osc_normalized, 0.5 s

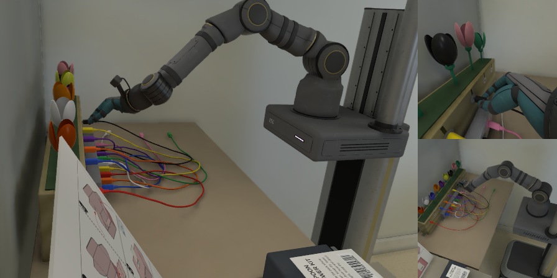R 698 -95 102, 76 0 -65, 0 -100 0, 0, tips 14 31 104, 13 49 105, 5 38 52. Base. Camera 740 908 413, -34 -88 -33, -94 33 10

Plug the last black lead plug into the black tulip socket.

[0.047, 0.006, 0.001, 0.000, 0.000, 0.000, 0.99, 0.000, -0.013, 0.007, -0.001, 0.014, 0.012, 0.000, 0.000, 0.000, 0.000, 0.000, 0.000]
